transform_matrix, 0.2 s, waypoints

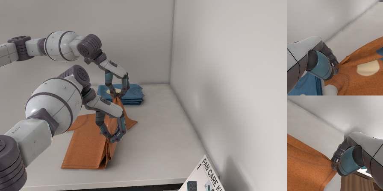R 767 -89 122, 2 -1 -100, 99 -14 2, 0, tips 22 53 150, 29 71 154, 6 67 152. L 818 301 120, 2 0 -100, -99 14 -2, 0, tips 23 -53 151, 28 -74 154, 6 -70 153. Base. Camera 701 -1262 775, 14 91 -39, 99 -14 3
right matrix: 0.141 0.990 0.017 0.767 0.990 -0.141 -0.006 -0.089 -0.004 0.018 -1.000 0.122; gripper: 0.000; thumb: 0.022 0.053 0.150; index: 0.029 0.071 0.154; middle: 0.006 0.067 0.152
left matrix: -0.138 -0.990 0.017 0.818 -0.990 0.138 0.000 0.301 -0.002 -0.017 -1.000 0.120; gripper: 0.000; thumb: 0.023 -0.053 0.151; index: 0.028 -0.074 0.154; middle: 0.006 -0.070 0.153
base: 0.000 0.000 0.000

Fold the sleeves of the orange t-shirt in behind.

right matrix: 0.142 0.990 0.027 0.735 0.990 -0.142 -0.005 -0.084 -0.001 0.027 -1.000 0.156; thumb: 0.025 0.075 0.140; index: 0.029 0.054 0.146; middle: 0.006 0.063 0.150
left matrix: -0.139 -0.990 0.019 0.786 -0.990 0.139 0.003 0.306 -0.005 -0.019 -1.000 0.155; thumb: 0.025 -0.076 0.140; index: 0.029 -0.054 0.147; middle: 0.006 -0.064 0.150
